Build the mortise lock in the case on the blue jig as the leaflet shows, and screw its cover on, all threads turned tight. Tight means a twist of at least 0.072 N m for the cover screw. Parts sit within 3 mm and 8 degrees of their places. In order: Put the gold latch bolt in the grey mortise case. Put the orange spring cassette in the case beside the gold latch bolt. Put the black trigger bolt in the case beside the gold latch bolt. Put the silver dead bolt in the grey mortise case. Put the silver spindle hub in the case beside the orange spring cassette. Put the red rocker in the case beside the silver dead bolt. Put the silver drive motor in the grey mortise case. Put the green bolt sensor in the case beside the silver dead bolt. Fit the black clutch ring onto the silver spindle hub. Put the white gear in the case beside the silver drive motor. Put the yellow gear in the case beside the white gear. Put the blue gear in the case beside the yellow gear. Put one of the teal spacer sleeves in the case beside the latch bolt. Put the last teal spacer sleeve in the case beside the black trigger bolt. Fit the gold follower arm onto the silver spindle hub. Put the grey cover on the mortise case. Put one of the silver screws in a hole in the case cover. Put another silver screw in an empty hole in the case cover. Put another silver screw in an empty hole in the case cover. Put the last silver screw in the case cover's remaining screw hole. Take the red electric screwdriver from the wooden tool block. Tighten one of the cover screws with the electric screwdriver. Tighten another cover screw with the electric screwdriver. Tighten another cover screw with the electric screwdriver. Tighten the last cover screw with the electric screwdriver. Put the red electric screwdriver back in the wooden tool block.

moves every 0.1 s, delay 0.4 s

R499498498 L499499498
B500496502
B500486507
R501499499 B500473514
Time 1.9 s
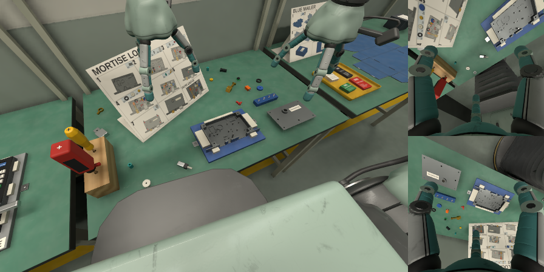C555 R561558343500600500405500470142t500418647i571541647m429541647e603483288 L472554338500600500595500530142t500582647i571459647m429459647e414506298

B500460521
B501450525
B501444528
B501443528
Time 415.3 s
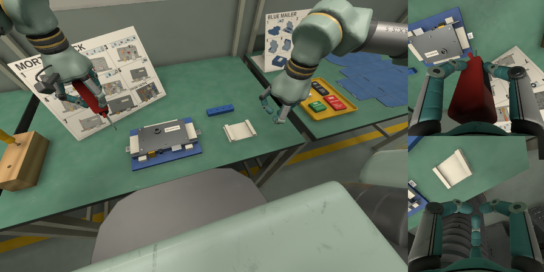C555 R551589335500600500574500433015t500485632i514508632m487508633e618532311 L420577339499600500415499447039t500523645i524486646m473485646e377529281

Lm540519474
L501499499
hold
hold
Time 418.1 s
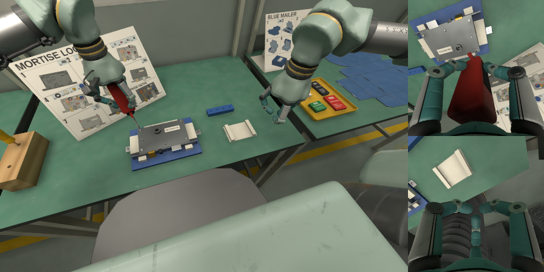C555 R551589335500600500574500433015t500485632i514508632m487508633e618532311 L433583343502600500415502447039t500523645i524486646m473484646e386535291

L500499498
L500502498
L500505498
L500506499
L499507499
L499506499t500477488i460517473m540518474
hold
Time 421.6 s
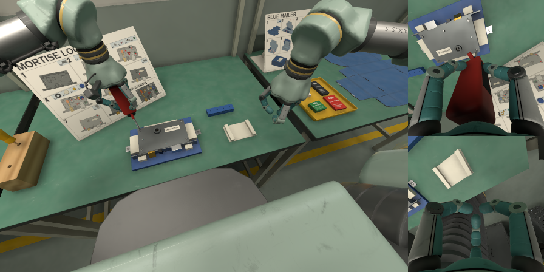C555 R551589336500600500574500433015t500485632i514508632m487508633e617532311 L433585344502600501415502448039t500522645i524486646m473484646e385536291

hold
hold
hold
hold
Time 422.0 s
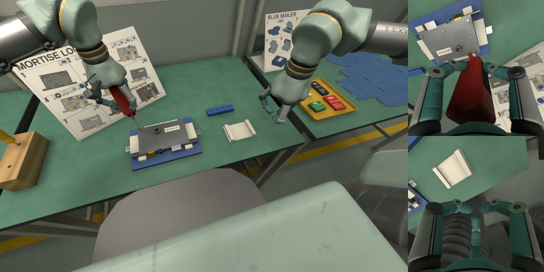C555 R551589335500600500574500433015t500485632i514508632m487508633e617532311 L433585344502600501414502448039t500523645i524486646m473484646e385536291

L499502499
hold
hold
hold
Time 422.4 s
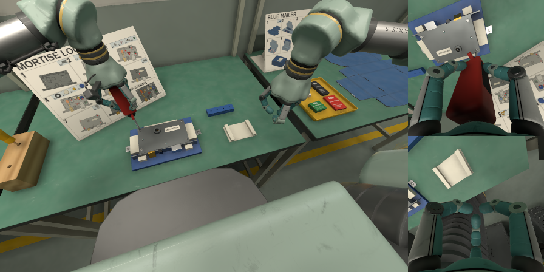C555 R551589335500600500574500433015t500485632i514508632m487508633e617532311 L433585344502600501414502449039t500523645i524485646m473484646e385536291

hold
L499498499500500500500t500480491i459518472m542516474
hold
Li461521471m544513473
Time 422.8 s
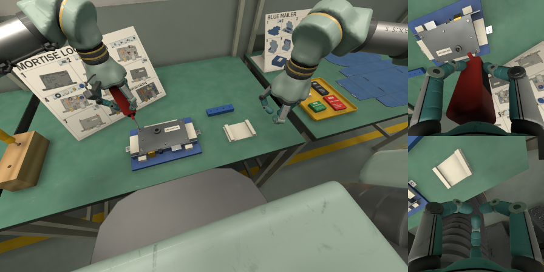C555 R551589335500600500574500433015t500485632i514508632m487508633e617532311 L433585344502600501414502449039t500523645i523485646m473484646e385536291

hold
Lt499481491i464524472m547510473
hold
L500498498500498500500
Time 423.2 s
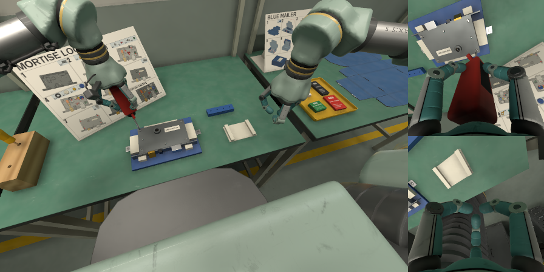C555 R551589335500600500574500433015t500485632i514508632m487508633e617532311 L433585344502600501415502448039t500522645i520482646m469487646e385536291

L500498498500494500500
L500498498501491500500
L500498498501489499500t499481491i463522473m546511473
L500497498501491499500t499481491i464520474m546512472
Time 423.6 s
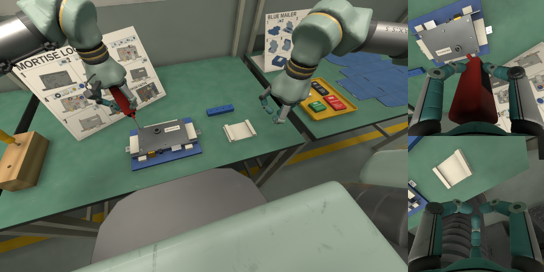C555 R551589335500600500574500433015t500485632i514508632m487508633e618532311 L433585344502600501415502448039t500522645i521483646m470486646e386536291

Lt499481491m546513471
L499495499
L499494499t499481491i460519472m544515471
L500492499
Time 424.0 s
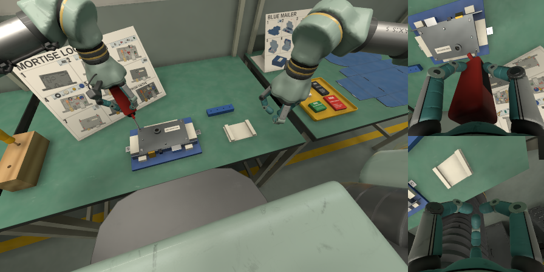C555 R551589335500600500574500433015t500485632i514508632m487508633e618532311 L433585343502600501420502440039t500523645i523486646m472484646e385537291

L500490499
hold
L500490499
hold
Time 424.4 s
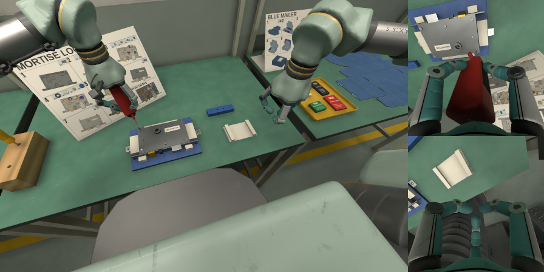C555 R551589335500600500574500433015t500485632i514508632m487508633e618532311 L433585343502600501422503437039t500523645i525486646m474483646e385537291

L500498498t499481491i459517472m544516471
hold
hold
Lt499481491m542515472
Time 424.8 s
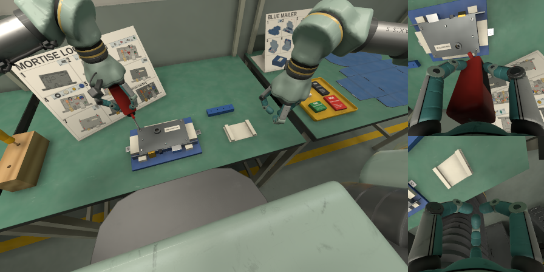C555 R552589335500600500574500433015t500485632i514508632m487508633e618532311 L434584343502600501422502437039t500523645i525487646m474483646e386536291

hold
hold
L499498499
Lt499481491i459516472m543516472
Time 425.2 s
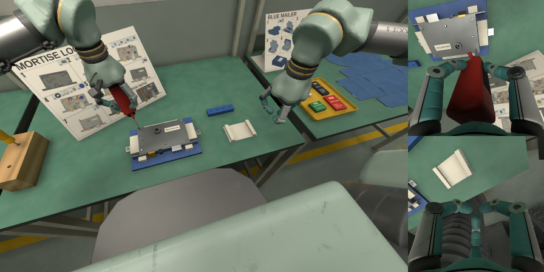C555 R552589335500600500574500433015t500485632i514508632m487508633e618532311 L434584343502600501422503437039t500523645i525487646m474483646e386536291

L499499499
hold
hold
L500497499500500500500
L500497499500496500500i459515473m542516472
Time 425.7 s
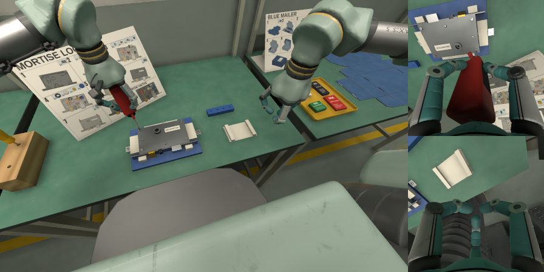C555 R552589335500600500574500433015t500485632i514508632m487508633e618532311 L433585343502600501422502437039t500523645i525486646m474483646e386537291

L500497499500491500500
L500496498501491500500
L500495498
L499495498
L499494498
L499493498
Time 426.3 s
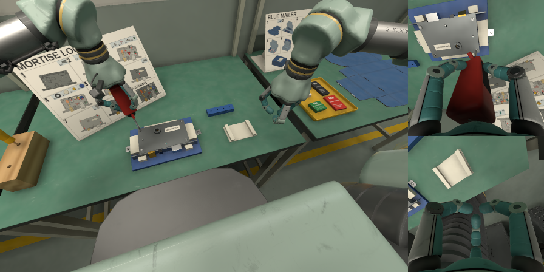C555 R551589335500600500574500433015t500485632i514508632m487508633e618532311 L433585344502600501424502435039t500523645i525486646m474483646e386537291

L499492498
Lt500482492i458514473m542517473
hold
hold
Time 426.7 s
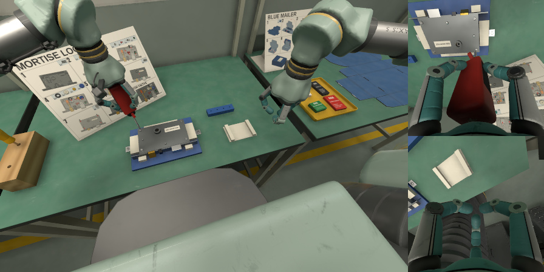C555 R551589335500600500574500433015t500485632i514508632m487508633e618532311 L433584343502600502428503431039t500523645i525486646m474483646e386537291

L500497499
hold
hold
L502493498
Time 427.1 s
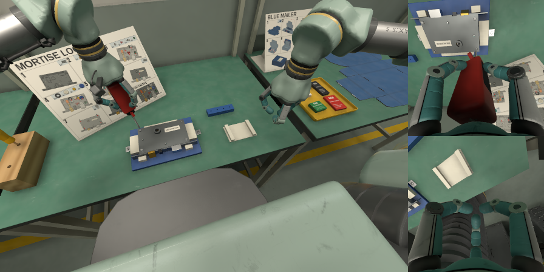C555 R551589335500600500574500433015t500485632i514508632m487508633e618532311 L433583343502600502428503431039t500523645i525486646m474483646e386536291

L506488497500503500500
L524484493500512500500
L545484488500524500500i457513472m541517473
L564488484500535500500
L576491482500541500500
L581495481500544500500
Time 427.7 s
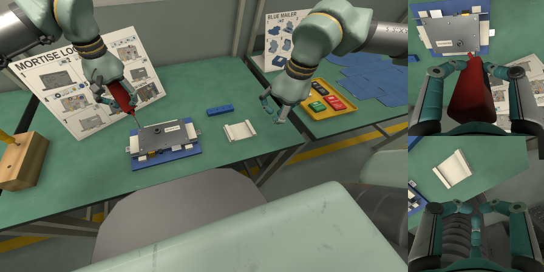C555 R551589335500600500574500433015t500485632i514508632m487508633e618532311 L435580343502600502426503433039t500523645i525486646m474483646e387534291

L582498480500544500500
L574500482500538500500
L563503483500531500500
L544504488500519499500
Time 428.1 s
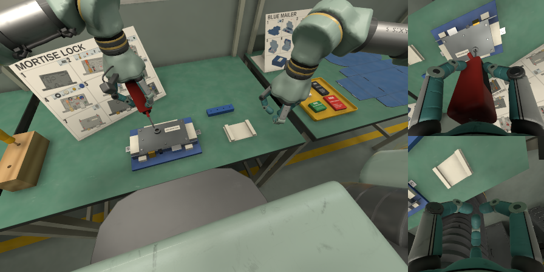C555 R551589335500600500574500433015t500485632i514508632m487508633e618532311 L452578340502600501409502459039t500523645i524486646m473484646e394532296

L526505492500511499500
L512504495
hold
hold
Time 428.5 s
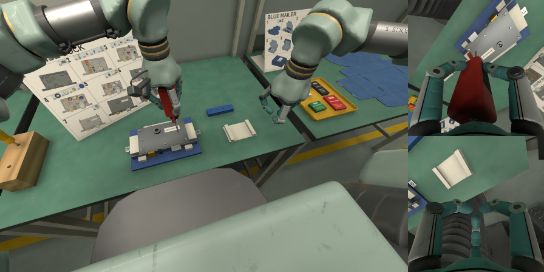C555 R551589335500600500574500433015t500485632i514508632m487508633e617532311 L475579335502600500400502500039t500523645i524486646m473484646e411530305

hold
hold
hold
hold
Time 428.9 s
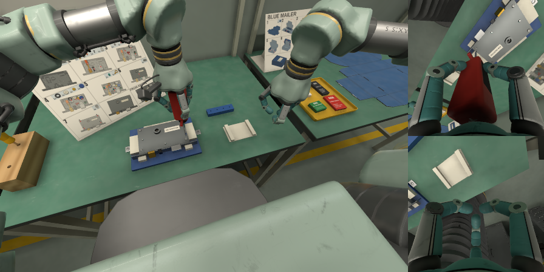C555 R551589335500600500574500433015t500485632i514508632m487508633e617532311 L479580334502600499400502503039t500523645i524486646m473484646e413531306

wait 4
L499499498500500501500
L499501497499500502500
L499503497t500483492i457512472m541517474
L500504497
L500504498
L500504498
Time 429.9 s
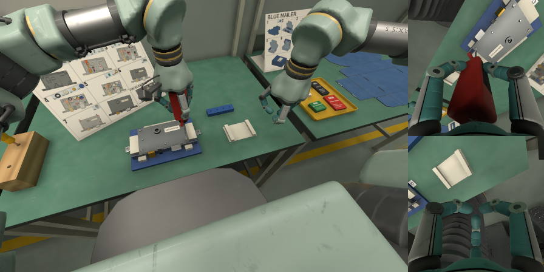C555 R551589335500600500574500433015t500485632i514508632m487508633e617532311 L479581334502600499400502503039t500523645i524486646m473484646e414531306

L499503499
L499503499
hold
hold
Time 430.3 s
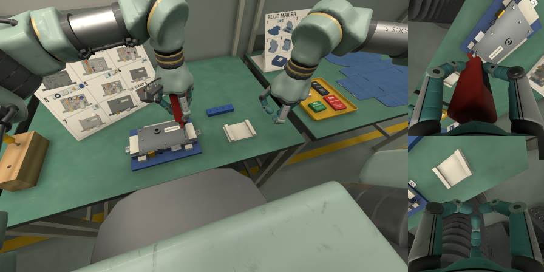C555 R551589335500600500574500433015t500485632i514508632m487508633e617532311 L479582333501600498400501503039t500523645i523485646m473484646e414531306

hold
hold
L499499498i458514472m542515474
L499502498
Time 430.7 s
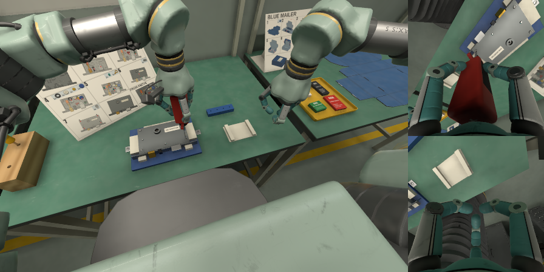C555 R551589335500600500574500433015t500485632i514508632m487508633e617532311 L479584333501600498400501503039t500523645i523485646m473484646e414532307

L499505498
L499507498500501500500
L499508498
L499507499
L499506499
L499505499t500484493m543514474
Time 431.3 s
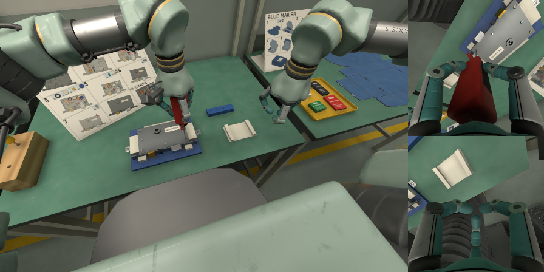C555 R551589335500600500574500433015t500485632i514508632m487508633e617532311 L479584333501600499400501503039t500523645i523485646m473484646e414533307

hold
hold
L499505498
hold
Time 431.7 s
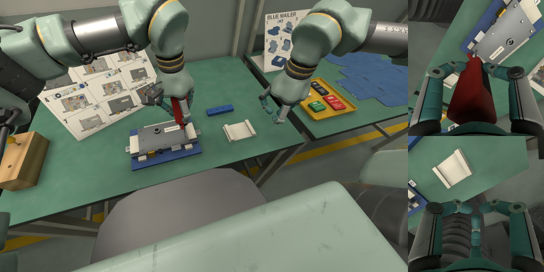C555 R551589336500600500574500433015t500485632i514508632m487508633e617532312 L479585334501600499400501504039t500522645i523484646m472484646e414533307

L499505498
hold
hold
L499505498
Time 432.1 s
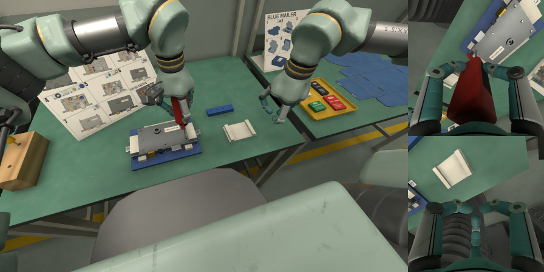C555 R551589335500600500574500433015t500485632i514508632m487508633e617532311 L479585334501600499400501504039t500522645i523484646m472484646e414533307

hold
L499506498500501500500
hold
L499505498
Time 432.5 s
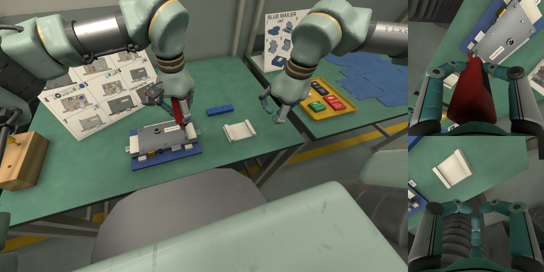C555 R551589335500600500574500433015t500485632i514508632m487508633e617532311 L479585334501600499400501504039t500522645i523484646m472484646e414533307

Lt499485494i459515473m544513474
hold
hold
L499505498
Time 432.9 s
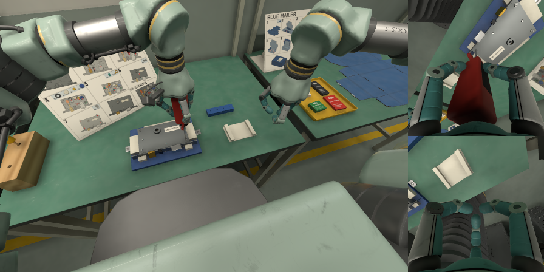C555 R551589335500600500574500433015t500485632i514508632m487508633e617532311 L479585334501600499400501505039t500522645i523484646m472484646e414533307

hold
hold
L499505498
hold
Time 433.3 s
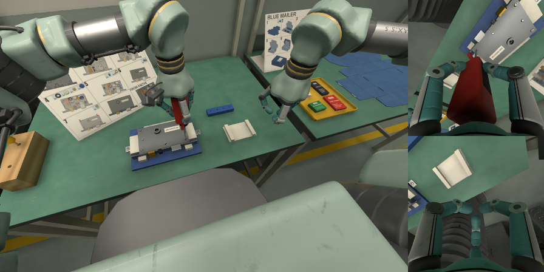C555 R551589335500600500574500433015t500485632i514508632m487508633e617532311 L479585334501600499400501505039t500522645i523485646m473483646e414533307

hold
hold
L499503499499501501500
hold
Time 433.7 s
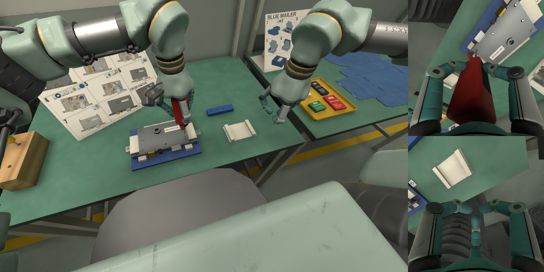C555 R551589335500600500574500433015t500485632i514508632m487508633e617532311 L479585334501600499400501505039t500522645i523485646m473483646e414534307

L499502498
L499502498
hold
L499498499500500500500
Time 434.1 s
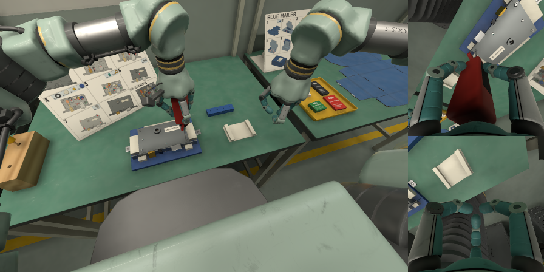C555 R551589335500600500574500433015t500485632i514508632m487508633e617532311 L479585334501600499400501505039t500522645i523485646m473483646e414534307

hold
Lt499486494m545511473
Lt499486494i460519472
hold
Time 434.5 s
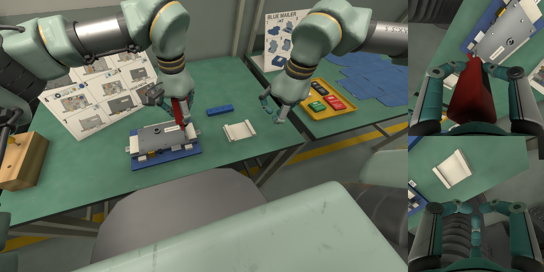C555 R551589335500600500574500433015t500485632i514508632m487508633e617532311 L479585334501600498400501505039t500522645i523484646m472484646e414533307

Lt499486494i461519472
L499498498500497500500t499486494m546510473
L500498498500493500500t499485493i460519471
L500498498500489500500t499485493
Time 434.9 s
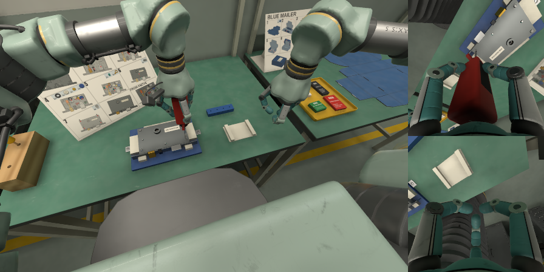C555 R551589335500600500574500433015t500485632i514508632m487508633e617532311 L479585334500600498400501505039t500522645i522483646m471485646e414533307

L500498498500487500500t499485493i461518473
L499497498500489499500
hold
L499495498t499485494i459515473m544514472
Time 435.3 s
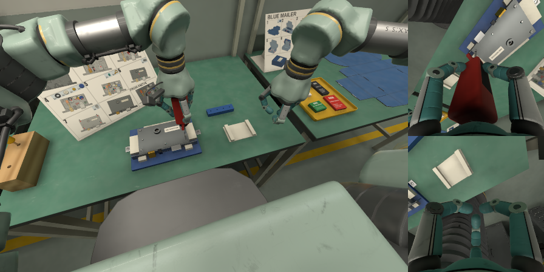C555 R551589335500600500574500433015t500485632i514508632m487508633e617532311 L479585334500600498400500501039t500522645i523484646m472484646e414533307

L499494498
L500492499
L500491499t499485493i458514472
L500492499t499485493m543515473
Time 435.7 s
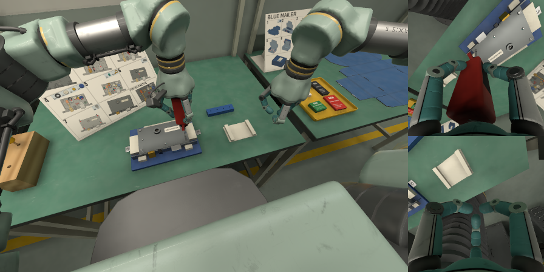C555 R551589335500600500574500433015t500485632i514508632m487508633e617532311 L479585333501600498400501490039t500522645i525486646m474482646e414534307

Lt499485493
L499496498t499485493i457514472
Lt499485493
Lt499485493i457513472
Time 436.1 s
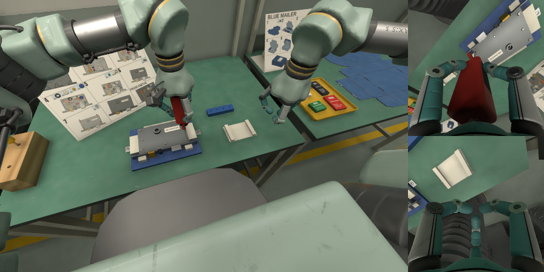C555 R551589335500600500574500433015t500485632i514508632m487508633e617532311 L479584334501600498401501490039t500522646i525486646m474482645e414533307

Lt499485493m542515473
Lt499485493
L499494501t499485493
L497489505t499485493
L492486523t499485493m542516473
L486486543t499485493
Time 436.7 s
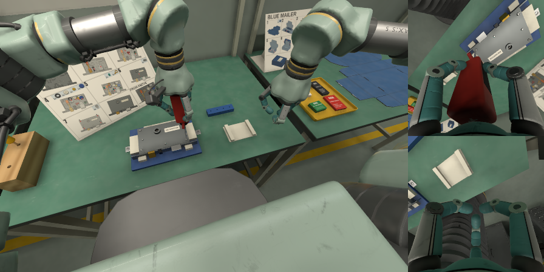C555 R551589335500600500574500433015t500485632i514508632m487508633e617532311 L479583333501600498401501490039t500522646i525486646m474482645e414533307

L482490557501501500500t499485493i457512472
L481494560t499485493m542516474
L484499548t499485493
L488502532t499485493
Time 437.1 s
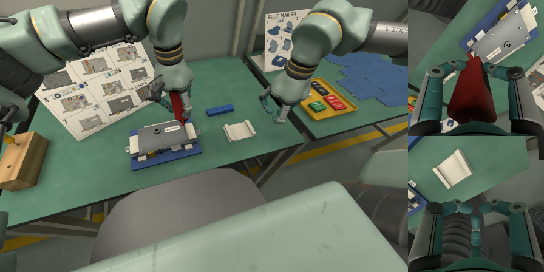C555 R551589335500600500574500433015t500485632i514508632m487508633e617532311 L477580339501600498401501490039t500522646i525486646m474482645e415530307

Lt499485493
L496501505t499485493
hold
L499499499
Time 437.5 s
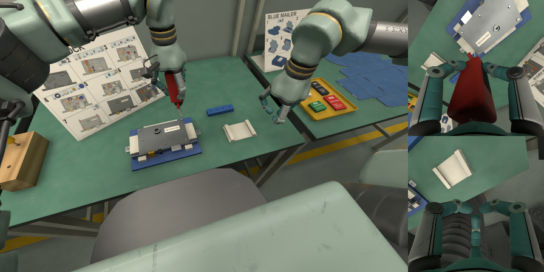C555 R551589335500600500574500433015t500485632i514508632m487508633e617532311 L473580353501600498400501491039t500522646i524485646m474482646e419528307

Lm542516474
hold
hold
hold
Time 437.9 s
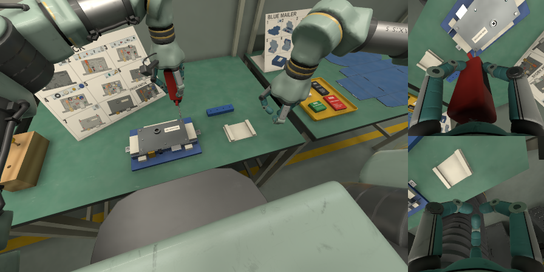C555 R551589335500600500574500433015t500485632i514508632m487508633e617532311 L472581356501600499400501491039t500522646i524485646m474482646e421528308

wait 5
L499499497
L499501496500500501500
L498503496
L498504497
L499504497
L499504498
L500503498
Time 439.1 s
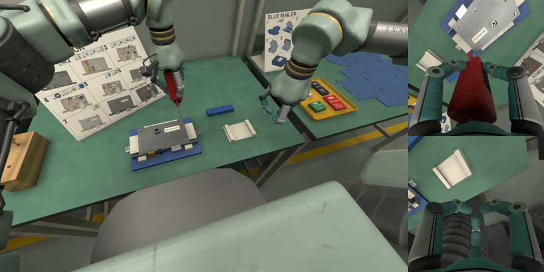C555 R551589335500600500574500433015t500485632i514508632m487508633e617532311 L472581356501600499400501491039t500522646i524485646m474482646e420529308

L499502498m541516474
L499501498
hold
hold
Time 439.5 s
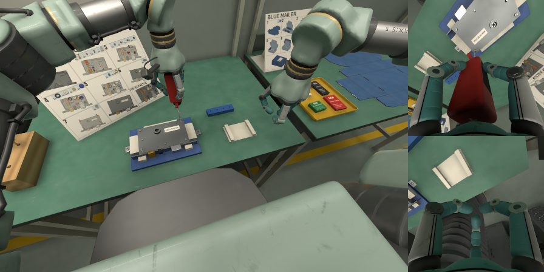C555 R551589335500600500574500433015t500485632i514508632m487508633e617532311 L471583356500600498400500491039t500522646i524485646m474482646e420530308

hold
L500501499
L500503499
L500504499
L499505498500501500500
hold
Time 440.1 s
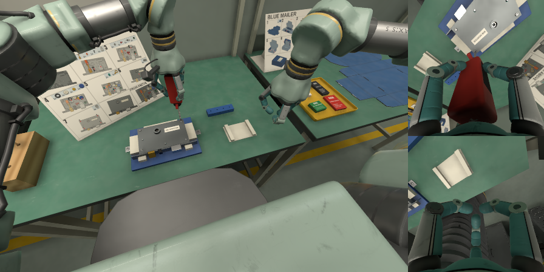C555 R551589335500600500574500433015t500485632i514508632m487508633e617532311 L471584356500600499400500491039t500522646i524485646m473483645e420530308

Lm542516475
L499505499
hold
L499506498
hold
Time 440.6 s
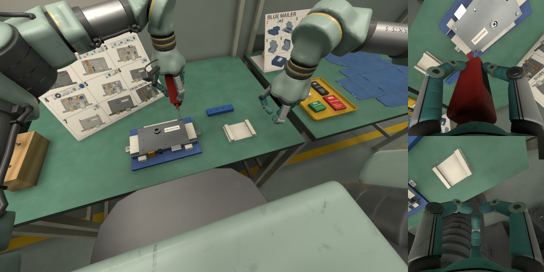C555 R551589335500600500574500433015t500485632i514508632m487508633e617532311 L471584356501600499400500491039t500522645i524485646m473483645e420531308

L499505498
hold
hold
L499506498
